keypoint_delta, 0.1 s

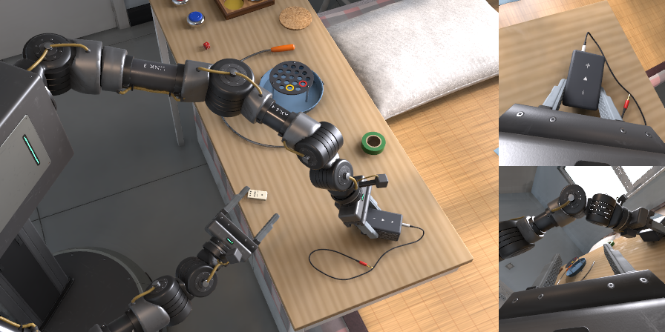R -1 1224 697, 65 -18 74, 72 45 -53, 79. L 273 1353 720, 56 82 -15, -25 0 -97, 55. Camera 1381, -2 84 55, 100 2 0

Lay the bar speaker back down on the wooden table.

R500500500 L500499499501501505499501496
